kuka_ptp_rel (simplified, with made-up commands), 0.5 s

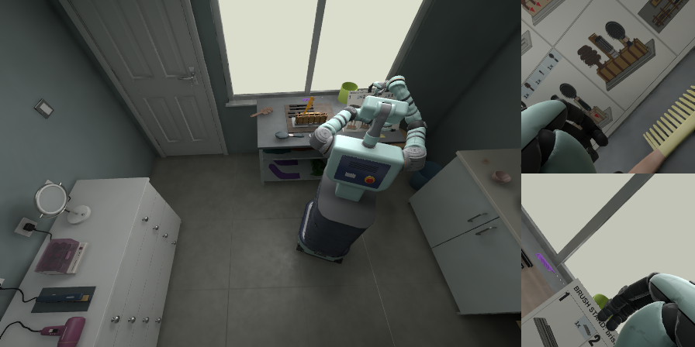R joints 86 31 -26 96 86 -110 64, 587 -10 1105, 20 13 -97, 81 54 24, 30, tips 13 18 104, 18 61 105, 4 61 106. L joints 106 1 -98 58 -142 92 -99, 559 -124 805, 0 1 -100, -94 -35 0, 18, tips 14 -18 91, 14 -61 92, 5 -37 62. Torso joints 179. Base. Camera -789 248 1996, 53 21 -82, 32 -95 -4

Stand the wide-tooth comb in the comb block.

R: GRIP(29.6)
L: PTP_REL {A1 -0.75, A2 -0.40, A3 -0.38, A4 -0.57, A5 -0.19, A6 -0.48, A7 0.28}
L: GRIP(18.5)
